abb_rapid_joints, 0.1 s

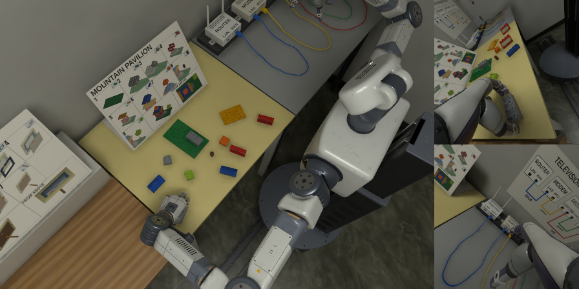R joints -3 82 40 127 85 -94 31, 402 -400 255, 0 0 -100, 100 0 0, 96, tips 15 -12 123, 21 106 124, 4 106 125, -13 107 122, -28 104 102. L joints 58 93 -72 98 128 -68 -85, 391 450 27, 0 0 -100, -20 98 0, 72, tips 15 -3 124, 24 -89 125, 6 -91 125, -10 -40 66, -22 -40 59. Torso joints 558. Base. Camera 148 585 1252, 21 -32 -92, -83 -56 0
T_ROB_R: MoveAbsJ [-2.7,82.0,40.5,126.6,85.4,-94.0,31.2], vmax, fine, tool0;
T_ROB_R: g_MoveTo 96.0;
T_ROB_R: Set_thumb [14.9,-12.0,123.1];
T_ROB_R: Set_index [21.1,105.6,124.2];
T_ROB_R: Set_middle [3.9,106.3,125.3];
T_ROB_R: Set_ring [-12.5,106.7,121.6];
T_ROB_R: Set_little [-28.1,104.3,102.2];
T_ROB_L: MoveAbsJ [57.8,92.9,-72.3,98.3,127.7,-68.2,-85.3], vmax, fine, tool0;
T_ROB_L: g_MoveTo 72.1;
T_ROB_L: Set_thumb [15.0,-2.9,124.3];
T_ROB_L: Set_index [23.5,-89.3,125.1];
T_ROB_L: Set_middle [6.5,-90.8,124.8];
T_ROB_L: Set_ring [-9.7,-40.2,65.9];
T_ROB_L: Set_little [-21.8,-39.5,59.0];
Set_torso [557.7];
Set_base [0.0,0.0,0.0];

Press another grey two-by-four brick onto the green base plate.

T_ROB_L: MoveAbsJ [57.2,92.6,-72.8,98.0,127.7,-67.2,-85.9], vmax, fine, tool0;
T_ROB_L: g_MoveTo 63.2;
T_ROB_L: Set_thumb [15.0,-7.9,124.3];
T_ROB_L: Set_index [23.5,-83.3,125.1];
T_ROB_L: Set_middle [6.5,-85.8,124.8];
T_ROB_L: Set_ring [-9.7,-40.3,65.2];
T_ROB_L: Set_little [-21.7,-39.5,59.1];
